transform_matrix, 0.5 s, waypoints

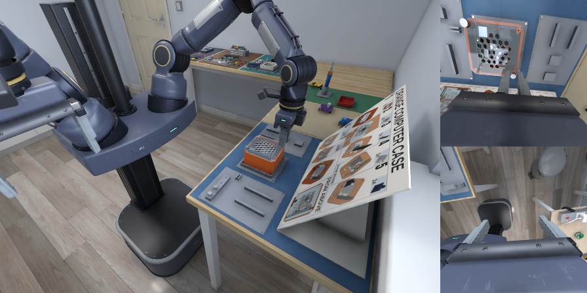R 362 -299 273, 0 0 -100, 0 -100 0, 110. L 540 217 83, 0 0 -100, -9 100 0, 16. Base. Camera 716 -311 484, -50 60 -62, 78 62 -4
right matrix: 1.000 -0.001 -0.002 0.362 -0.001 -1.000 0.000 -0.299 -0.002 0.000 -1.000 0.273; gripper: 0.110
left matrix: -0.996 -0.086 -0.003 0.540 -0.086 0.996 -0.001 0.217 0.003 -0.001 -1.000 0.083; gripper: 0.016
base: 0.000 0.000 0.000

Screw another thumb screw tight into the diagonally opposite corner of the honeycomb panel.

right matrix: 1.000 -0.001 -0.001 0.362 -0.001 -1.000 0.000 -0.299 -0.001 0.000 -1.000 0.273
left matrix: -0.321 -0.947 -0.001 0.540 -0.947 0.321 -0.004 0.216 0.004 0.000 -1.000 0.083
